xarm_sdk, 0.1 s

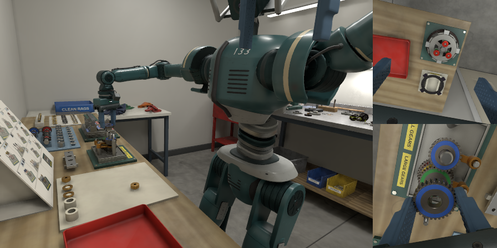R 367 -499 141, 0 0 -100, 86 51 0, 51. L 289 300 433, 0 0 -100, 0 100 0, 110. Base. Camera 564 515 379, -50 -83 -23, -86 51 3
right.set_servo_cartesian([367.1, -499.0, 141.3, -179.8, 0.0, 120.5])
right.set_gripper_position(398)
left.set_servo_cartesian([288.8, 299.9, 433.2, -180.0, 0.0, -180.0])
left.set_gripper_position(850)
base.move(0.0, 0.0, 0.0)

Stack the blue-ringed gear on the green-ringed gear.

right.set_servo_cartesian([367.1, -499.0, 138.2, -179.8, 0.1, 120.4])
right.set_gripper_position(321)
left.set_servo_cartesian([288.8, 300.2, 433.1, -180.0, 0.0, -180.0])
base.move(0.0, 0.1, 0.0)
